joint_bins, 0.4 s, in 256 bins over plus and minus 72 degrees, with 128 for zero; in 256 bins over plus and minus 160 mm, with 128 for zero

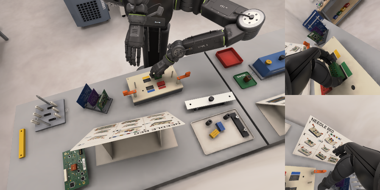R joints 141 11 -113 102 100 -67 86, 473 39 343, 0 0 -100, 100 0 0, 81, tips 13 -10 103, 18 89 104, 3 90 105, -11 90 102, -24 88 86. L joints 99 58 -119 136 57 -38 31, 376 102 84, 1 0 -100, -50 87 0, 39, tips 13 -13 104, 20 -64 105, 5 -65 105, -8 -36 47, -18 -35 43. Torso joints 735. Base. Camera 875 169 794, -44 -16 -89, -22 97 -7

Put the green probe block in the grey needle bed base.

128 128 128 128 128 128 128 255 128 128 128 128 128 128 128 128 128 128 128 128 128 128 128 127 129 128 127 130 130 127 77 127 128 128 128 128 128 128 128 128 128 128 128 128 128 128 128 128 128 128
